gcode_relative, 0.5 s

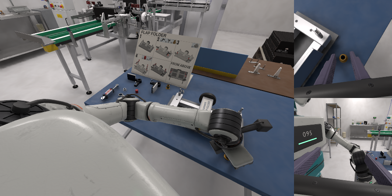R 349 -67 316, -40 91 -11, 91 39 -14, 128. L 482 -6 22, 42 -26 -87, -52 -85 0, 40. Base. Camera 127 61 482, 50 54 -67, 73 -68 0

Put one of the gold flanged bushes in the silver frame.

T2 G91 G1 X-0.5 Y0.2 Z-0.4 A0.2 B-0.2 C-0.4 S0.0
